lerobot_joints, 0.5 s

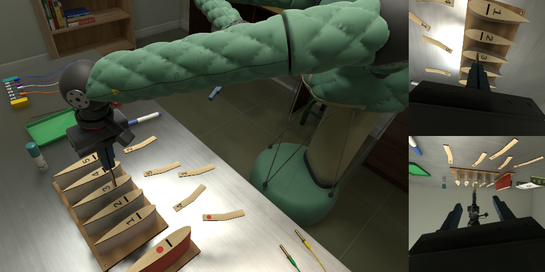R joints 93 8 -89 111 -145 59 -121, 669 359 194, 60 66 -46, -79 57 -22, 70. L joints -51 135 29 72 126 -72 -47, 893 584 143, 0 0 -100, 81 59 0, 2. Torso joints 562. Camera 738 1005 634, -10 -71 -69, -99 8 7
{"right_j1.pos": 93.4, "right_j2.pos": 7.7, "right_j3.pos": -89.3, "right_j4.pos": 110.7, "right_j5.pos": -145.1, "right_j6.pos": 59.3, "right_j7.pos": -121.5, "right_grip.pos": 63, "left_j1.pos": -50.7, "left_j2.pos": 135.4, "left_j3.pos": 29.4, "left_j4.pos": 72.2, "left_j5.pos": 126.1, "left_j6.pos": -72.4, "left_j7.pos": -46.7, "left_grip.pos": 2, "t1.pos": 562.1}

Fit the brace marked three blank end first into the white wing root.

{"right_j1.pos": 93.4, "right_j2.pos": 7.7, "right_j3.pos": -89.2, "right_j4.pos": 110.7, "right_j5.pos": -145.1, "right_j6.pos": 59.3, "right_j7.pos": -121.5, "right_grip.pos": 63, "left_j1.pos": -52.4, "left_j2.pos": 135.0, "left_j3.pos": 29.4, "left_j4.pos": 73.1, "left_j5.pos": 125.3, "left_j6.pos": -70.2, "left_j7.pos": -46.2, "left_grip.pos": 0, "t1.pos": 562.1}
